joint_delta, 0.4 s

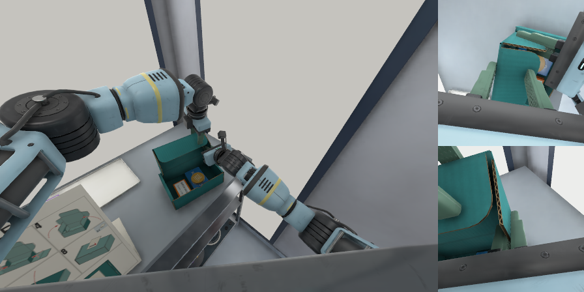R joints 43 11 -46 88 7 -40 26, 605 7 134, 82 45 -36, 48 -87 0, 2. L joints 105 4 -103 60 89 -82 -6, 582 40 214, 21 11 -97, -85 -47 -23, 45. Torso joints 518. Base. Head -5 42. Camera 93 -7 599, 74 -6 -67, -9 -100 0

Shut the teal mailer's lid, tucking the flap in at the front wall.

R502500500499501500499501 L496499499499503500496499 B500500500
